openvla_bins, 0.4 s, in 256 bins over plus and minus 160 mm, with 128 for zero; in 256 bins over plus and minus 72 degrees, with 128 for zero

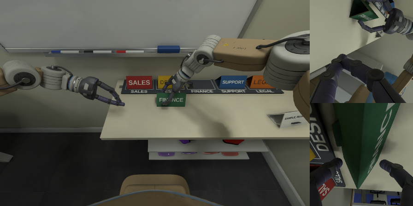R 45 -32 603, -49 54 68, 2 79 -61, 61, tips 0 -39 146, 0 38 147. L -140 -26 473, 91 26 31, 38 -81 -44, 0, tips 0 -24 138, 0 -33 157. Base. Head 0 50. Camera 1241, 0 -64 -77

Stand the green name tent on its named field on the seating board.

131 106 97 148 129 98 255 128 94 121 128 165 118 128 128 128 128 128 128 1 128 127 127 128 131 127 128 128 128 128 128
